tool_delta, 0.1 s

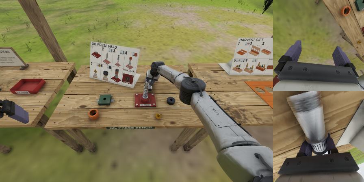R 108 598 674, -25 95 18, -96 -26 5, 40. L -368 281 130, 2 99 11, 82 -8 56, 94. Base. Head -38 47. Camera 1407, 0 73 69, 100 0 0

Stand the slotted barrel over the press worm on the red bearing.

R499501495500500500490 L500500500 B500500500
